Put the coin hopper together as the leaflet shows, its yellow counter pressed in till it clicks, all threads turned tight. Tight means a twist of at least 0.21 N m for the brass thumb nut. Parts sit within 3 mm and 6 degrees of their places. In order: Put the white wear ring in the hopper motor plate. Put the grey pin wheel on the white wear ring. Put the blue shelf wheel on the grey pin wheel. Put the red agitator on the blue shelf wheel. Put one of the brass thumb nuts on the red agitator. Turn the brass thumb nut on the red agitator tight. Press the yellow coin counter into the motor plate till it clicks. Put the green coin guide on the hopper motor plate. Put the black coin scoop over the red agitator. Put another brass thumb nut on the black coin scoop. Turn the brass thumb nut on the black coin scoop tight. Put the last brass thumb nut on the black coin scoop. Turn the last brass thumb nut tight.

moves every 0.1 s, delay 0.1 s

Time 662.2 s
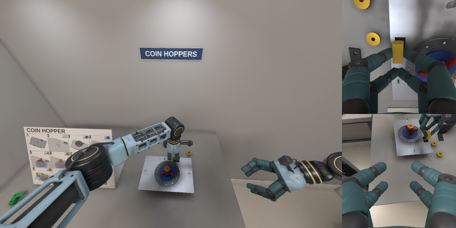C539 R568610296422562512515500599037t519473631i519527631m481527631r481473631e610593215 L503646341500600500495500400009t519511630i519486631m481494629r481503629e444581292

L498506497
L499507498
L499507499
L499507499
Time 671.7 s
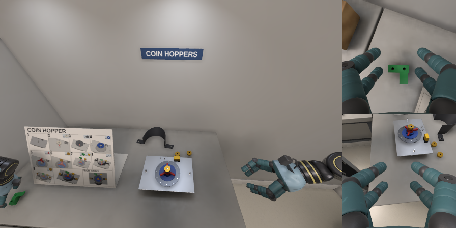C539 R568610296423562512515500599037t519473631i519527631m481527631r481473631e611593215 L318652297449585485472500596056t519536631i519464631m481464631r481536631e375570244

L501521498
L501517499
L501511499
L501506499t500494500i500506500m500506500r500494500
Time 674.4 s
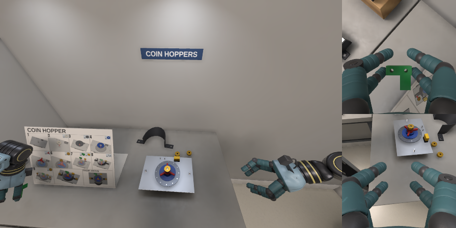C539 R568610296423562512515500599037t519473631i519527631m481527631r481473631e611593215 L342639294459585467436499577020t519520629i519484628m481472631r481528631e374566241

L567498494499459499500
L567499494499457499500e505505517
L566499493499456499500e504504513
L564500493499456499500e503504509
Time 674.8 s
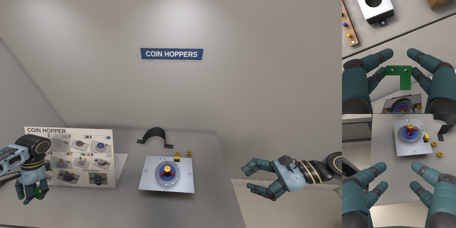C539 R568610296423562512515500599037t519473631i519527631m481527631r481473631e611593215 L365638292479585452408499538020t519520629i519484628m481472631r481528631e375568245

L562500493499456499500e501503503
L561500493499456499500
L560500493500456499500
L559500493500456499500
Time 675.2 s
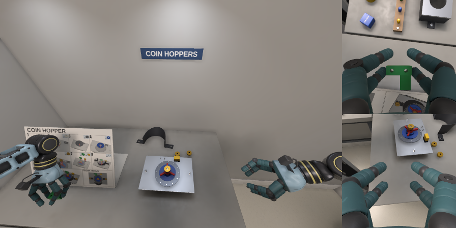C539 R568610296423562512515500599037t519473631i519527631m481527631r481473631e611593215 L386638290505585448401499489020t519520629i519484628m481472631r481528631e375568246

L558499493500456498500
L558499493500455498500
L558499493500455498500
L558499493500455498500
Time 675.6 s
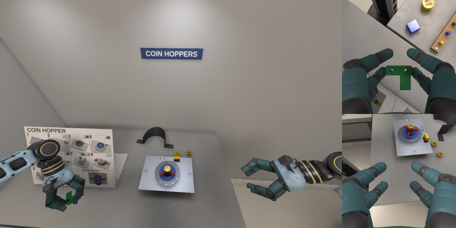C539 R568610296423562512515500599037t519473631i519527631m481527631r481473631e611593215 L406638288530586458419499442020t519520629i519484628m481472631r481528631e374567242

L557499492500456498500
L557499493500456499500
L558500495500456499500
L559500498500456499500
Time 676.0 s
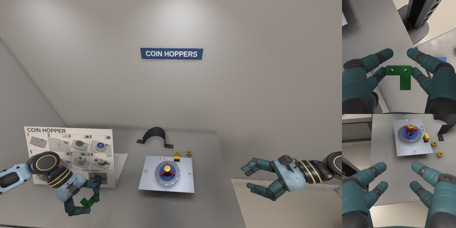C539 R568610296423562512515500599037t519473631i519527631m481527631r481473631e611593215 L426638287546586478458500409020t519520629i519484628m481472631r481528631e372564234

L559499504500456498500
L558499510501456498500
L557499518501456498500
L556499525501456498500
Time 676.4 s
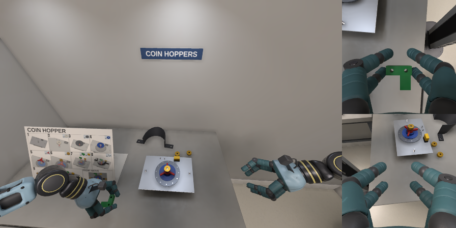C539 R568610296423562512515500599037t519473631i519527631m481527631r481473631e611593215 L445639289551586504508500400020t519520629i519484628m481472631r481528631e372564232

L553498534501456498500e511529540
L549498542502456498500e518534549
L545497549502456498500e526538555
L541498554502457499500
